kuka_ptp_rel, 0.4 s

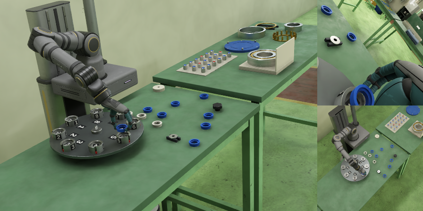R joints 88 68 71 92 -50 38 -29, 497 -255 105, 0 0 -100, 97 26 0, 35, tips 13 13 104, 20 60 105, 5 60 105. Torso joints 589. Base. Camera 1504 -1183 783, -61 68 -41, 77 63 -9

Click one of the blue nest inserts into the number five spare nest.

PTP_REL {A1 0.38, A2 1.97, A3 -0.90, A4 0.40, A5 -0.65, A6 -2.85, A7 -1.27}
GRIP(19.6)
